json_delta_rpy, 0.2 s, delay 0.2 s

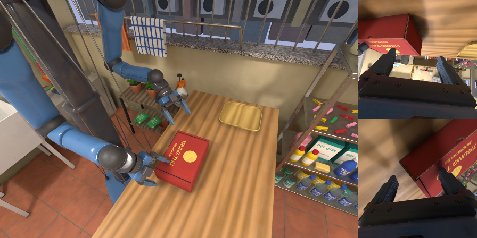R 408 -143 962, 43 39 -81, 17 85 50, 94. L 386 119 1028, 68 -30 -67, 40 92 0, 94. Base. Camera 631 -379 1574, -32 63 -71, 91 41 -5

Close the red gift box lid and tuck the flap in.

{"right": {"position": {"x": 2.3, "y": -21.0, "z": 18.1}, "rotation": {"roll": -5.1, "pitch": -2.4, "yaw": 1.0}}}
